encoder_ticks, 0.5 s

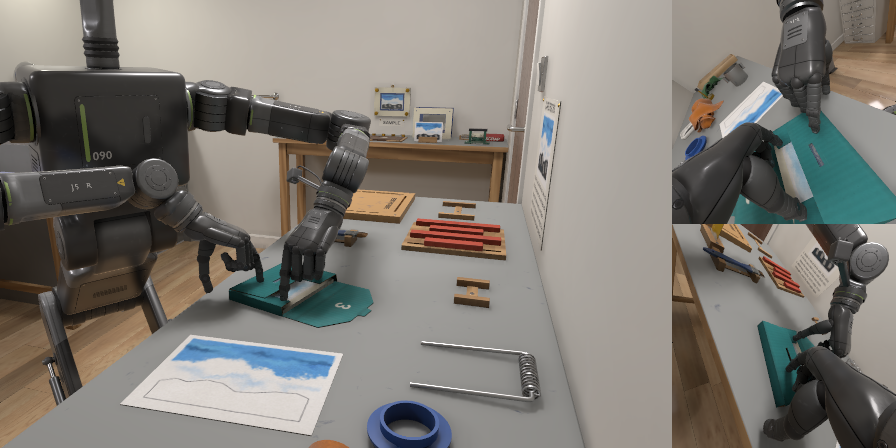R joints 79 24 -94 117 47 -52 35, 373 77 830, 9 6 -99, 38 92 9, 51, tips 15 3 124, 13 95 125, 6 44 75, -10 40 66, -21 39 59. L joints 76 56 -83 102 101 -53 -32, 453 170 826, -8 -2 -100, -33 94 0, 62, tips 13 6 124, 15 -99 126, 6 -44 72, -10 -41 64, -21 -39 58. Torso joints 242. Base. Camera 1109 -300 1177, -73 62 -29, 64 77 0
2948,2322,983,3378,2583,1451,2441,51,15,3,124,13,95,125,6,44,75,-10,40,66,-21,39,59,2914,2679,1105,3205,3193,1442,1686,62,13,6,124,15,-99,126,6,-44,72,-10,-41,64,-21,-39,58,242,0,0,2048

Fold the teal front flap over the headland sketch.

2941,2319,973,3369,2583,1451,2437,37,15,3,124,18,85,126,6,44,75,-10,39,66,-21,39,59,2902,2682,1101,3203,3193,1453,1681,42,15,-8,126,15,-86,128,6,-44,67,-10,-41,60,-21,-40,54,240,0,0,2048
